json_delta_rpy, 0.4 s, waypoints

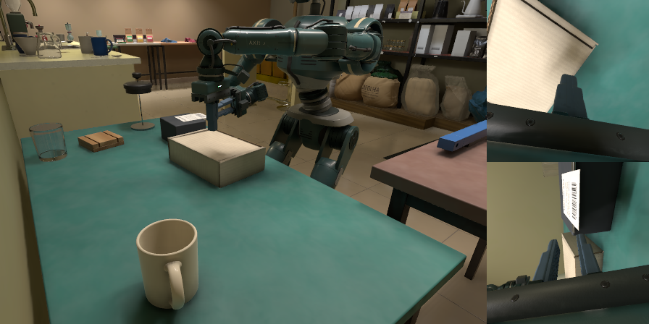R 365 -160 109, 97 -10 -23, -24 -17 -96, 26. L 605 104 156, 0 0 -100, 95 32 0, 0. Base. Camera 1094 720 397, -64 -65 -40, -72 70 2

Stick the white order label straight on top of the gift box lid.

{"right": {"position": {"x": -9.5, "y": -32.0, "z": -11.6}, "rotation": {"roll": -25.2, "pitch": -3.6, "yaw": 3.8}}, "left": {"position": {"x": 0.1, "y": -0.3, "z": -0.4}, "grip": 0.01}, "base": {"forward": 0.1, "left": 0.0, "turn_left": 0.0}}
